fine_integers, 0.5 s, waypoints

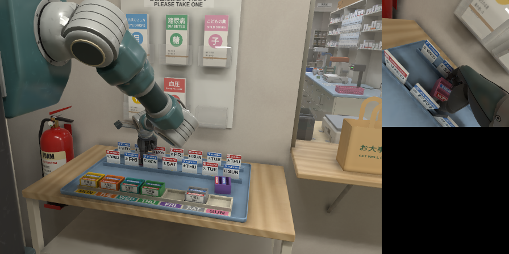R 641 -48 39, 1 1 -100, 97 23 1, 35, tips 15 13 124, 15 82 125, 6 44 72, -10 40 64, -21 39 58. Base. Camera -476 -450 527, 94 17 -28, 19 -98 3
64121,-4830,3903,19520,24559,226,3457,1518,1305,12447,1512,8173,12548,625,4352,7250,-966,4005,6438,-2106,3899,5831,0,0,0

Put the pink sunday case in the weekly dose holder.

64083,-4821,9491,19521,24558,227,1891,1631,3216,12154,1612,6373,12348,626,4358,6656,-957,3992,5867,-1992,3900,5456,-11,-10,1
